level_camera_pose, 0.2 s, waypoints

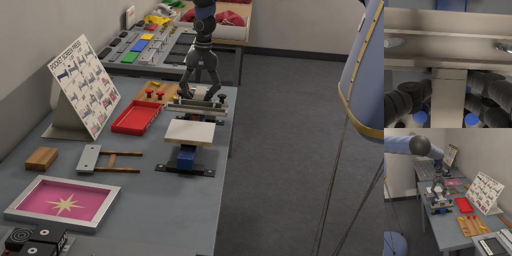R 58 662 1695, -2 100 1, -99 -2 13, 33, tips 0 -28 176, 15 28 177, -15 28 178. Base. Camera 801, 2 42 91, 100 -5 0
R515666674498600501401498513033t500500500i500500500m500500500 B500500500

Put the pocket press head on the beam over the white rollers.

R515668674498600500401499513019t500531487i500474491m500474491 B500501500
